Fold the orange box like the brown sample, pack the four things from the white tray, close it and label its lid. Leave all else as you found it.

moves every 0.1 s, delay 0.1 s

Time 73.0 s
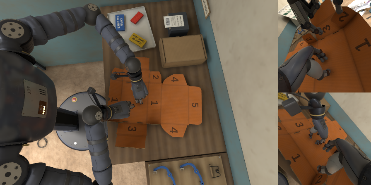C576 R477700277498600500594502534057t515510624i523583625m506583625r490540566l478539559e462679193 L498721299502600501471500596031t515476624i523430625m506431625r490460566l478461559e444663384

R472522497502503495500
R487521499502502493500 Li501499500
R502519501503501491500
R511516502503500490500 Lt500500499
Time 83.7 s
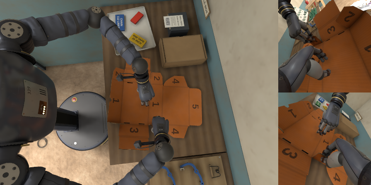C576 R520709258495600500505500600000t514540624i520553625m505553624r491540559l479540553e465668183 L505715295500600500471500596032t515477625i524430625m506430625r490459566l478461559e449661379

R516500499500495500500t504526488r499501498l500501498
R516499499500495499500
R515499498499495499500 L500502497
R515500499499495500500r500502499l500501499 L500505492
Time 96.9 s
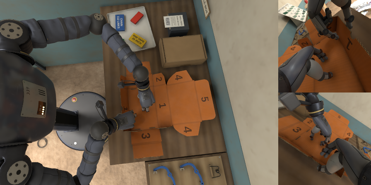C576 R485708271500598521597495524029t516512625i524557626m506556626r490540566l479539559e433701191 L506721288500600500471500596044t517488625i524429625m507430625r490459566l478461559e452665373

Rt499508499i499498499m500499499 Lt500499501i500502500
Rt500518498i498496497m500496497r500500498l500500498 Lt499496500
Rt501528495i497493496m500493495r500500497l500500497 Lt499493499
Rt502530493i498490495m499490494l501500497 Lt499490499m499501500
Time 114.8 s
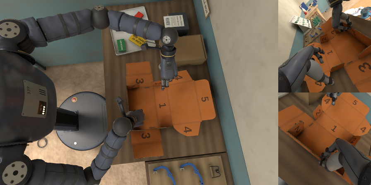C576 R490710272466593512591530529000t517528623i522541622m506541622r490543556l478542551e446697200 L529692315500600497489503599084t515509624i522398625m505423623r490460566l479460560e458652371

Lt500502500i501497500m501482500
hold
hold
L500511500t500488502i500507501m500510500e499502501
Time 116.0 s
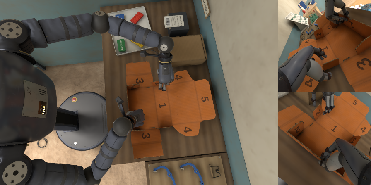C576 R490710272466593512591530529000t517528623i522541622m506541622r490543556l478542551e446697200 L529708315501600497489504599048t515485624i524421625m506422625r490460566l479460560e456658370

L500504500t500491500i500512500m500512500
Lt500491500i500511500m500507500
Lt500491500i500505500m500505500
Lt500497500i500504500m500503500
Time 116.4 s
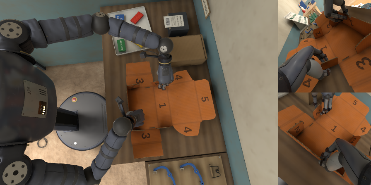C576 R490710272466593512591530529000t517528623i522541622m506541622r490543556l478542551e446697200 L529710315501600497489504599024t515474624i524436625m506435625r490460566l479460560e456660370

Lt500496500
Lt500497499i500502499m500502499r500500499l500500499
Lt501490497i499505498m500505498r500500497l500500498
Lt500498500i500501500m500501500r500500499l500501500
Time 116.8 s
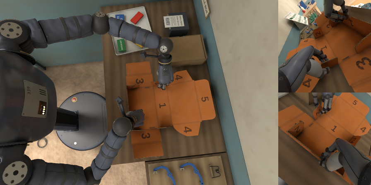C576 R490710272466593512591530529000t517528623i522541622m506541622r490543556l478542551e446697200 L529710315501600497489503599015t515469624i524439625m506438625r490460566l479460560e456660370

Lt500494499i499503500m500503499r500500499l500500499
Lt501491497i499504499m500504498r500500497l501500497
Lt500503501i500498501m500498501r500500501l500500501
hold
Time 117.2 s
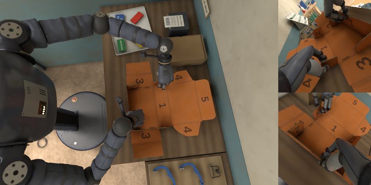C576 R490710273466593512591530529000t517528623i522541622m506541622r490543556l478542551e446697200 L529710315501600497489503599003t516460622i523443624m506442623r490460563l479461557e456659370

Lt499509502r500500502l500500502
Lt499504501r500500501
hold
hold
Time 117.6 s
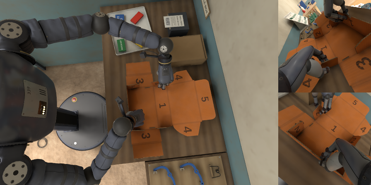C576 R490710273466593512591530529000t517528623i522541622m506541622r490543556l478542551e446697200 L529710315501600497489503599016t515469624i523438626m506438625r490460566l479461559e456659370

Lt500494500i500506500m500505500
hold
Lt500494500i500506500m500505500
Lt500495500i500507500m500506500
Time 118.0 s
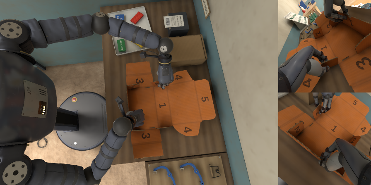C576 R490710273466593512591530529000t517528623i522541622m506541622r490543556l478542551e446697200 L529710315501600497489503599006t515464624i523443626m506442625r490460566l479461559e456659370

Lt500496500m500505500
Lt500495500i500505499m500506500
Lt501492497i499506498m500503498
Lt502481492i498510496m499507495r500500497l500500498
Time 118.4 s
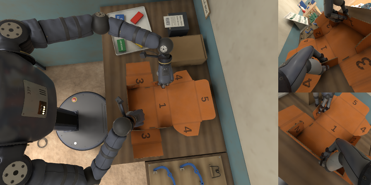C576 R490710272466593512591529529000t517528623i522541622m506541622r490543556l478542551e446697200 L529709315501600497489504599000t515462625i524448626m506447626r490460566l479461559e456659370

Lt504471486i496514493m499511492l501500497
Lm499512493
L501500501i495515493r500500497l501499497
hold
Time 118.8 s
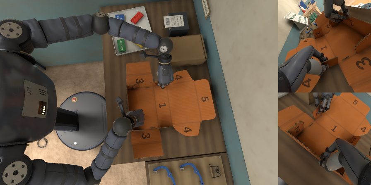C576 R490710273466593512591530529000t517528623i522541622m506541622r490543556l478542551e446697200 L529710315501600497489504599000t515460624i524448626m508447624r490460563l479461557e456660370

Lr500500497l500500498
L501499501m497512494r500500497l500500498
hold
Lr500499497l500499498
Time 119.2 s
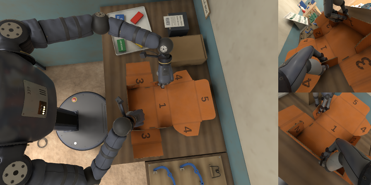C576 R490710273466593512591530529000t517528623i522541622m506541622r490543556l478542551e446697200 L529710315501600497489504599000t515460624i523448626m507447625r491460559l479460554e456660370

hold
hold
L496498500501500493500r499499499l500499499
L491497499502500487500
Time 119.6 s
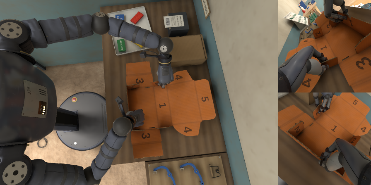C576 R490710273466593512591529529000t517528623i522541622m506541622r490543556l478542551e446697200 L529709315502600497489503599000t515460624i523448626m506447625r491459557l479459552e456659370

L488497499503500483500
L488498498503500482500t504473487r500498499l500500499
L487498498503500482500e478501526
L487499498502500482500
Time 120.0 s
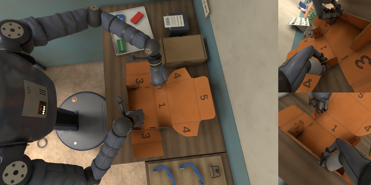C576 R490710273466593512591530529000t517528623i522541622m506541622r490543556l478542551e446697200 L525708315527596501489502599000t515460624i523448626m506447625r490458556l478458551e448662381

L487499498502500482500
L486501498502500482500
R498506501500500499500 L487502498502500482500
R499505500500500497500 L487503498502500482500
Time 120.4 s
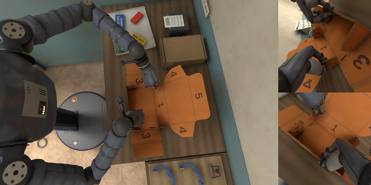C576 R490710273466593512591529529000t517528623i522541622m506541622r490543556l478542551e446697200 L520708314552585505489501599000t515460624i523448626m506447625r490457556l478459551e439663389

R499505500500501496500 L487504498502501482500
R499504500501501496500 L487505498502501482500
R499504500501501496500 L488505498502500481500
R500504500501500496500 L488506497502500482500
